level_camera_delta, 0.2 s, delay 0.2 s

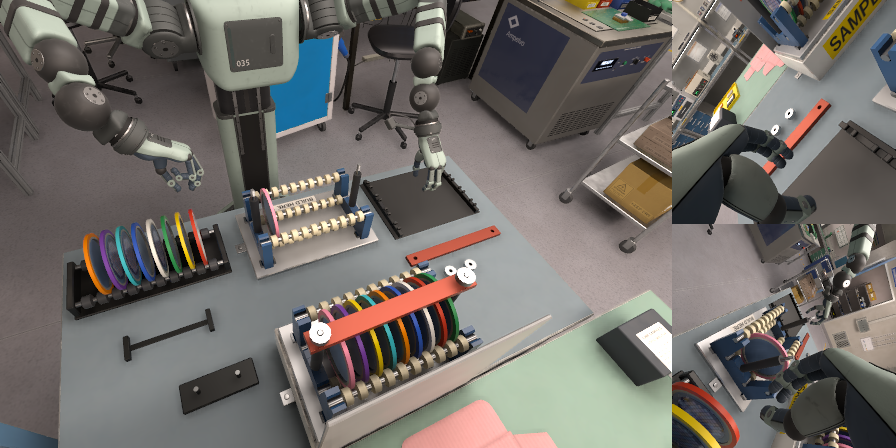R -252 511 492, 12 97 -21, 91 -3 42, 13, tips 13 27 104, 20 52 106, 5 52 106, -8 34 56. L 276 616 662, 0 100 0, -41 0 91, 41, tips 12 -13 104, 20 -66 105, 5 -66 105, -8 -34 55. Base. Camera 734, 7 77 63, 100 -9 0

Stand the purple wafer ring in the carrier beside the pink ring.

R403530453506502502501t500500500i500499500m500499500r500500500 L500500500500500500501t500500500i500500500m500501500r500500500 B500500500
